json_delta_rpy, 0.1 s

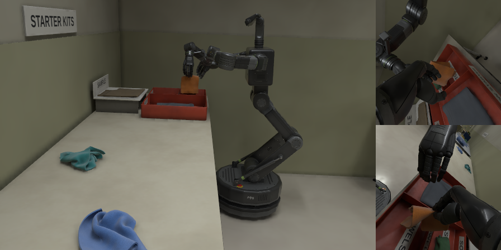R 487 -11 222, 0 0 -100, -5 100 0, 0, tips 12 34 124, 22 47 124, 3 51 127, -13 48 122, -28 49 109. L 402 79 232, 42 2 -91, -6 100 0, 40, tips 15 -19 124, 21 -74 125, 4 -74 125, -13 -75 122, -27 -77 109. Base. Camera 319 2493 602, 7 -95 -29, -100 -8 4

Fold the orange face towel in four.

{"left": {"position": {"x": -1.7, "y": -2.9, "z": -1.0}, "rotation": {"roll": -0.1, "pitch": -0.5, "yaw": 0.0}, "grip": 0.46, "thumb": {"thumb_x": 0.1, "thumb_y": 4.0, "thumb_z": 0.0}, "index": {"index_x": 0.0, "index_y": -4.1, "index_z": 0.0}, "middle": {"middle_x": -0.2, "middle_y": -3.1, "middle_z": -0.4}, "ring": {"ring_x": -0.1, "ring_y": -4.3, "ring_z": 0.7}, "little": {"little_x": 0.5, "little_y": -3.2, "little_z": 0.5}}}
